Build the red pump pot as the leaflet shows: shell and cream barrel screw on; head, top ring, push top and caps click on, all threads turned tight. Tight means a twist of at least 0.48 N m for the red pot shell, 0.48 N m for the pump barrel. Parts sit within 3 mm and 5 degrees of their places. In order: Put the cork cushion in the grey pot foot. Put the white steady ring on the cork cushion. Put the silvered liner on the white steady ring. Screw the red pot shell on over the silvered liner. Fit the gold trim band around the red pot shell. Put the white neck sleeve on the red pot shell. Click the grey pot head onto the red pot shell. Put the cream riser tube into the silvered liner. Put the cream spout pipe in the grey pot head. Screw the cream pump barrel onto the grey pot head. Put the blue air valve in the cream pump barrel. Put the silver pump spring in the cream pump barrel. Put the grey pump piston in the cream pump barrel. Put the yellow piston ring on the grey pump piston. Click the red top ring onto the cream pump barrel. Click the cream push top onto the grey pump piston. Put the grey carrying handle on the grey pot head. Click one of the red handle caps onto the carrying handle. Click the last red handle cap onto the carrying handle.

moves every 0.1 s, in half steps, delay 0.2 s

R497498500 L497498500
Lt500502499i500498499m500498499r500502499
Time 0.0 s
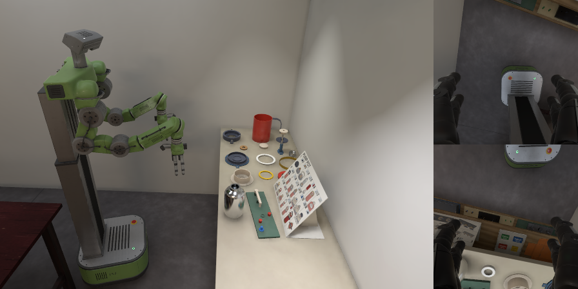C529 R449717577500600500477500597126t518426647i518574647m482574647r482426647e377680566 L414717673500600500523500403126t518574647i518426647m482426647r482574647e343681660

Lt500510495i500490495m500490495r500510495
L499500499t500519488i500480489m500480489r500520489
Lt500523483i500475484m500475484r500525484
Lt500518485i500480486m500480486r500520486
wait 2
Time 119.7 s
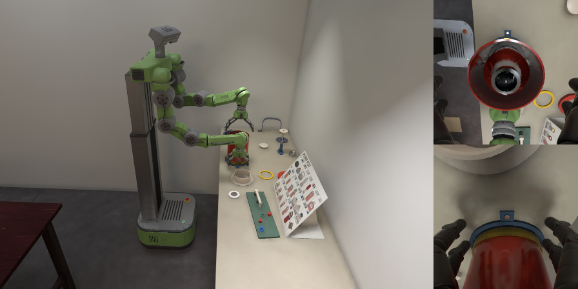C529 R543758650502593537400500503114t518435647i518565647m482565647r482435647e464699629 L544708673498600499600502497126t519592635i518409635m482408635r482592635e477665706

hold
R500484486497500500500t500506500i500495500m500495500r500506500 L507486515500500494500
R500468465494500500500t500512500i500489500m500489500r500511500 L519470532500500492500
R503452442492502500500t500512500i500488500m500488500r500512500 L531452552501500487500
R504444426489502500500t500508500i500489500m500488500r500512500 L538440564501500484500
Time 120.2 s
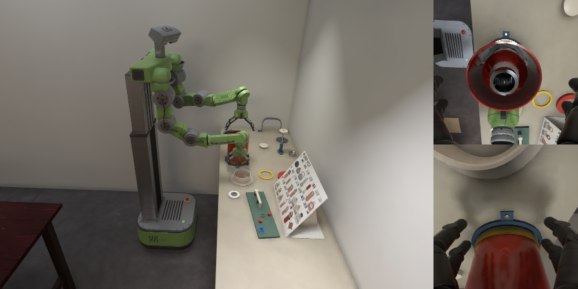C529 R543754646501593536400500503104t518441647i518560647m482560647r482440647e465698628 L546706676501600499600499497126t519592635i518409635m482408635r482592635e477665708

R503442415487504502500t500504500i500488500m500488500r500512500 L541434572501500482500
R502446408487504502500t500503500i500490500m500490500r500505500 L543432577501500482500
R497456404484502502500t500505500i500495500m500495500r500505500 L540432577501500482500
R493464400484502502500t500507500i500497500m500497500r500504500 L539432578501500482500
R487480397484504502500t500499500i500496500m500496500 L536434581501500482500
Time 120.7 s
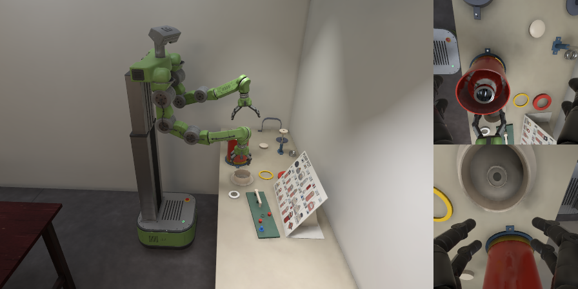C529 R544741624502597526400501506078t518450647i518545647m482545647r482454647e467691622 L557689694516599499599484497126t519592635i518409635m482408635r482592635e479659715

R483494396484504502500t500503500i500488499m500488499r500512499 L532434583502500483500
R479512397482502502500i500499500m500499500r500501500 L528434584502498483500
R476524397482502502500t500505500e500498486 L528434584501498482500e516490532
R472536405484504502500 L526438583501500482500
R469544407486504500500 L522442579502500483500
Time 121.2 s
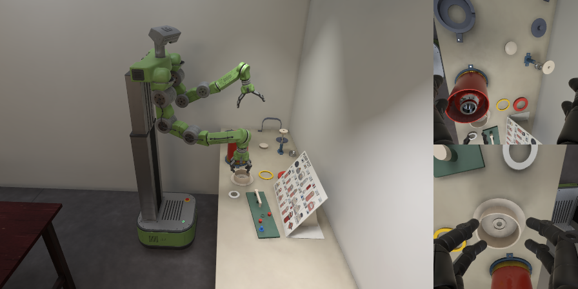C529 R539741596501599512400500509068t518455647i518540647m482540647r482460646e466689615 L567672715531595499595469498126t519592635i518409635m482408635r482592635e482654723

R470552416486502500500 L514454563502500486500
R468554426487502502500 L508468544501500490500
R476542444489502500500 L503482523
R483530462492502500500
R490514482
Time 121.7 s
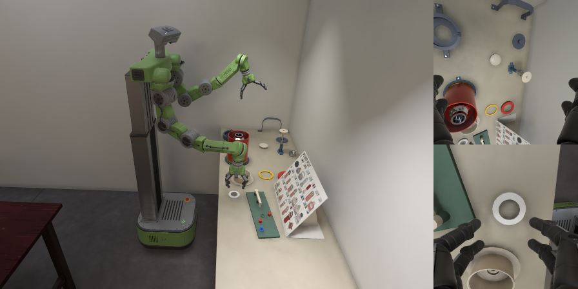C529 R532754575500600502401500511069t518457647i518542647m482542647r482458647e464693610 L572662729541591500591459497126t519592635i518409635m482408635r482592635e484651729

R494504494
hold
hold
R499516501
R497534500
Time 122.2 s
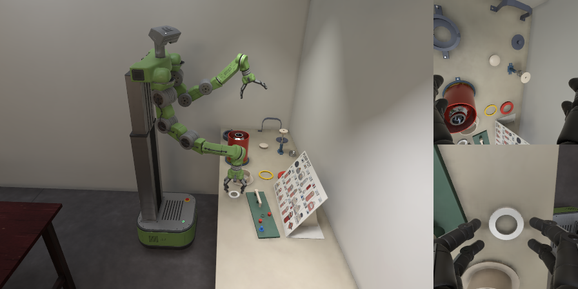C529 R531756573500600500401500512069t518457647i518542647m482542647r482458647e463693610 L572662729541591500591459497126t519592635i518409635m482408635r482592635e484651729

R497542500
R497536500
R496522502
hold
hold
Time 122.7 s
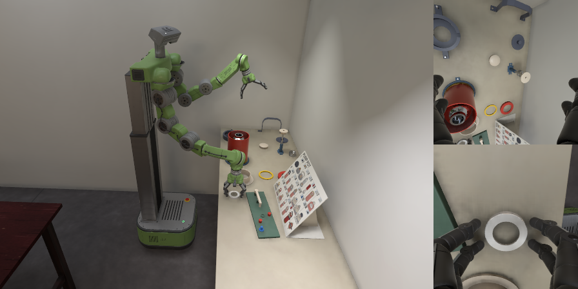C529 R531765573500600500401500512069t518457647i518542647m482542647r482458646e463696610 L572662729541591500591459497126t519592635i518409635m482408635r482592635e484651729

Rt500503500i500497500m500497500r500503500
Rt500505500i500495500m500495500r500505500
hold
Rt500505500i500495500m500495500r500505500
Rt500505500i500495500m500495500r500505500
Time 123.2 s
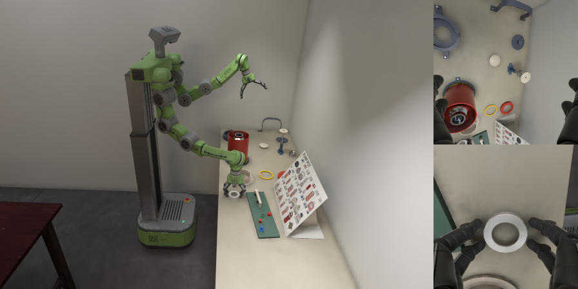C529 R531765573500600500401500512062t518461647i518539647m482539647r482461647e463696610 L572662729541591500591459497126t519592635i518409635m482408635r482592635e484651729

Rt500505500i500495500m500495500r500505500
Rt500505500i500495500m500495500r500505500
Rt500505500i500495500m500495500r500505500
Rt500501500i500499500m500499500r500501500
Rt500506499i500492499m500491499r500508499
Rt500511497i500484496m500483496r500516496
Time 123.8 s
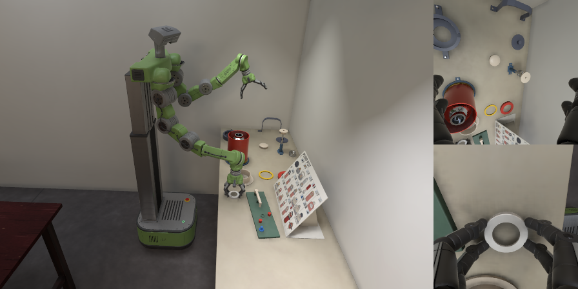C529 R531765573500600500401500512049t519468647i518533646m482533647r482468646e463696610 L572662729541591500591459497126t519592635i518409635m482408635r482592635e484651729

Rt500515496i500478494m500477494r500521494
hold
Ri500480495m500479495
Rr500519495
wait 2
R499478501
R499454501
R502438507
R505434518
R512428539
